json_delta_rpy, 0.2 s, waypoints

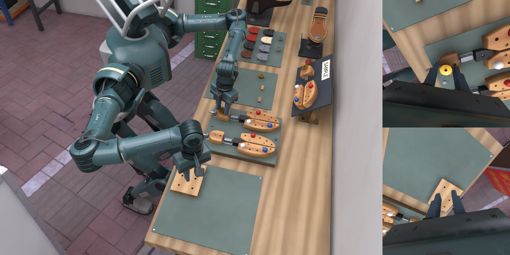R 393 -396 130, 0 0 -100, -67 -74 0, 26. L 388 0 60, 0 0 -100, 88 -47 0, 35. Base. Camera 605 -991 1058, -23 63 -74, 94 33 -1

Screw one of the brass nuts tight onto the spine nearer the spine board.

{"right": {"position": {"x": -0.1, "y": 0.0, "z": -0.1}, "rotation": {"roll": 0.0, "pitch": 0.4, "yaw": 0.4}}, "left": {"position": {"x": -0.4, "y": -0.4, "z": -0.3}, "rotation": {"roll": 0.0, "pitch": 0.0, "yaw": -12.5}, "grip": 0.15}, "base": {"forward": 0.0, "left": 0.4, "turn_left": 0.1}}
